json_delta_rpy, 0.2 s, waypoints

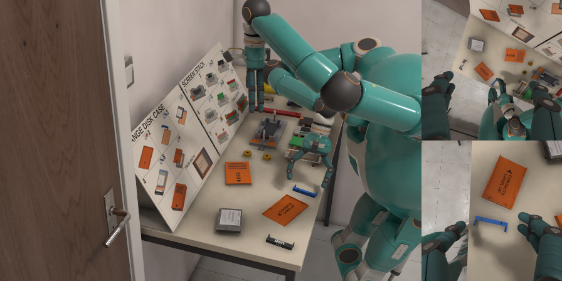R 303 94 54, 25 35 -90, 93 -35 12, 92, tips 0 -55 145, 12 54 147, -12 54 146. L 494 130 372, 0 0 -100, 0 -100 0, 126, tips 0 75 145, 12 -74 147, -12 -74 147. Base. Camera 693 1413 1010, -6 -85 -52, -100 7 0

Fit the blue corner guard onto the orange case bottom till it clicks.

{"right": {"position": {"x": -3.0, "y": -3.7, "z": -0.7}, "rotation": {"roll": 2.8, "pitch": 2.2, "yaw": -6.9}, "thumb": {"thumb_x": 0.0, "thumb_y": -0.5, "thumb_z": -0.2}, "index": {"index_x": 0.0, "index_y": -0.6, "index_z": 0.0}, "middle": {"middle_x": 0.0, "middle_y": 0.1, "middle_z": -0.1}}, "left": {"position": {"x": 0.1, "y": 0.1, "z": -0.2}}}
